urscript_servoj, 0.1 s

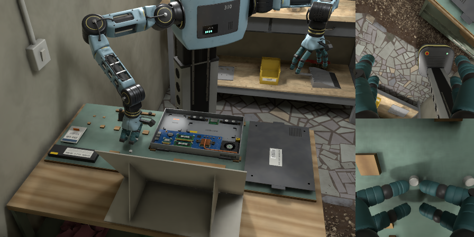R joints 30 94 -62 111 76 -65 57, 333 -473 10, -8 -12 -99, 83 -56 0, 11, tips 19 -14 109, 19 14 109, -19 14 109, -19 -13 109. L joints 96 71 -86 121 -84 97 -39, 415 268 219, 0 0 -100, 0 -100 0, 112, tips 19 66 131, 19 -66 131, -19 -66 131, -19 66 131. Torso joints 739. Base. Camera 1407 -665 925, -75 27 -60, 36 93 -3
servoj([0.5286, 1.6454, -1.0805, 1.9415, 1.3234, -1.1414, 1.0007]) # right
rq_move(229) # right
set_thumb([0.019, -0.014, 0.109]) # right
set_index([0.019, 0.014, 0.109]) # right
set_middle([-0.019, 0.014, 0.109]) # right
set_ring([-0.019, -0.013, 0.109]) # right
servoj([1.6792, 1.2312, -1.5063, 2.1155, -1.4651, 1.6884, -0.6791]) # left
rq_move(0) # left
set_thumb([0.019, 0.066, 0.131]) # left
set_index([0.019, -0.066, 0.131]) # left
set_middle([-0.019, -0.066, 0.131]) # left
set_ring([-0.019, 0.066, 0.131]) # left
set_torso([0.739])
set_base([0.000, 0.000, 0.0000])

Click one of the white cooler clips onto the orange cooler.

servoj([0.5292, 1.6462, -1.0808, 1.9421, 1.3236, -1.1409, 1.0010]) # right
rq_move(250) # right
set_thumb([0.019, -0.009, 0.109]) # right
set_index([0.019, 0.009, 0.109]) # right
set_middle([-0.019, 0.009, 0.109]) # right
set_ring([-0.019, -0.008, 0.109]) # right
set_base([0.000, 0.000, -0.0001])
